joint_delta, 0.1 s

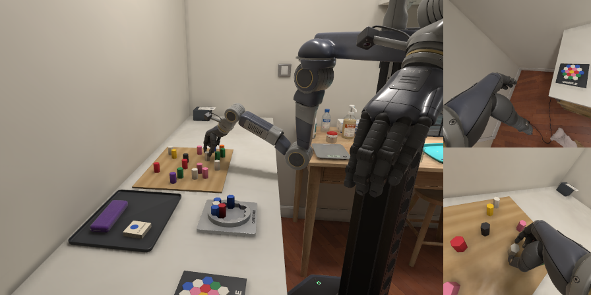R joints 88 10 -24 105 -7 -75 44, 246 -611 50, 29 -7 -96, -22 -98 0, 19, tips 15 23 124, 16 71 126, 6 43 74, -10 40 66, -21 39 60. L joints 44 88 -52 89 62 -98 33, 559 240 353, 0 0 -100, -100 0 0, 96, tips 15 12 123, 21 -106 124, 4 -106 125, -13 -107 122, -28 -104 102. Torso joints 601. Base. Camera 957 401 522, -58 -74 -34, -79 62 -1

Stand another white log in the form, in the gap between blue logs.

R500492501496497512500499t500500500i500500500m500500500r500500499l500500500 B500500500
